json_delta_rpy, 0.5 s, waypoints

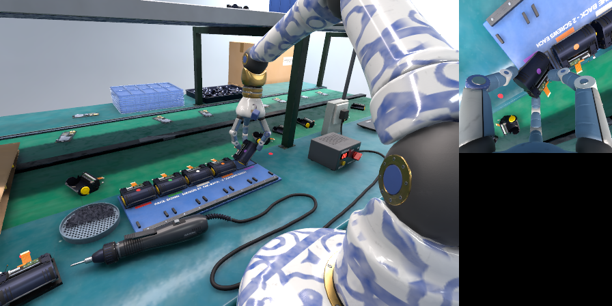R 558 -218 79, -4 9 -100, 91 42 0, 59, tips 0 -41 146, 27 16 145, -34 21 147. Base. Camera 41 283 399, 69 -57 -44, -63 -78 3

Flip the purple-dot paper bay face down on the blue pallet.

{"arm": {"position": {"x": 4.0, "y": -4.8, "z": -18.5}, "rotation": {"roll": 19.2, "pitch": -1.7, "yaw": -0.7}, "grip": 0.31, "thumb": {"thumb_x": 0.0, "thumb_y": 5.8, "thumb_z": -1.0}, "index": {"index_x": 0.2, "index_y": -0.1, "index_z": -0.3}, "middle": {"middle_x": 6.0, "middle_y": -8.4, "middle_z": -1.5}}, "base": {"forward": 0.1, "left": 0.0, "turn_left": 0.0}}
